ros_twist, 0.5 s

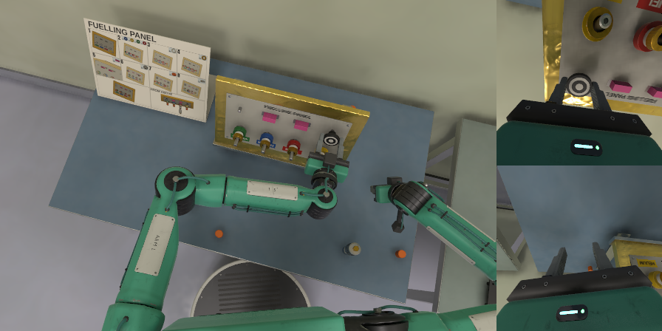R 447 -442 148, 32 -1 -95, 0 100 -1, 51. L 577 -271 271, 90 -32 -30, 33 94 0, 46. Base. Camera 239 -5 1324, 26 -2 -97, -8 -100 0

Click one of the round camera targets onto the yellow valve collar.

right_twist: {linear: {x: 0.000, y: 0.000, z: 0.000}, angular: {x: 0.00, y: 0.00, z: 0.00}}
right_gripper: {position: 0.051}
left_twist: {linear: {x: 0.028, y: -0.011, z: -0.010}, angular: {x: 0.00, y: 0.00, z: 0.00}}
left_gripper: {position: 0.036}
cmd_vel: {linear: {x: 0.000, y: 0.000}, angular: {z: 0.000}}
